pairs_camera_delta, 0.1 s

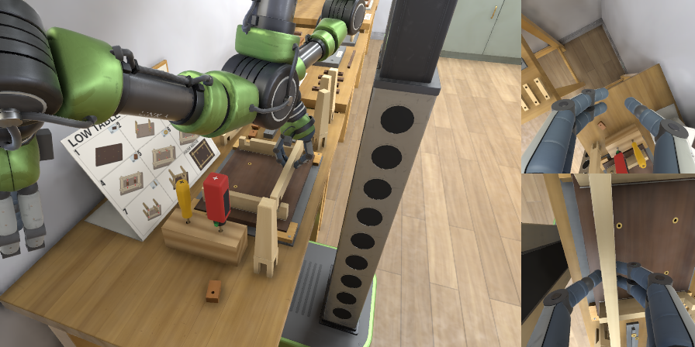R 87 -32 937, -8 77 63, -94 -26 20, 12, tips 0 -14 145, 12 15 146, -12 15 146. L -282 74 389, -21 85 49, -62 -50 60, 24, tips 0 32 145, 12 -8 146, -12 -8 146. Base. Camera 1413, 0 -79 -61

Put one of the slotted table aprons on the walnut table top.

R: position x=+0 y=+7 z=+6 rotation rx=+0.0 ry=-0.1 rz=+0.0 grip=-12 thumb thumb_x=+0 thumb_y=+18 thumb_z=-8 index index_x=+0 index_y=-13 index_z=-5 middle middle_x=+0 middle_y=-16 middle_z=-6 | L: position x=+0 y=+0 z=+0 grip=-1 thumb thumb_x=+0 thumb_y=+0 thumb_z=+0 index index_x=+0 index_y=-1 index_z=+0 middle middle_x=+0 middle_y=-1 middle_z=+0 | base forward=+0 left=+0 turn_left=+0.0
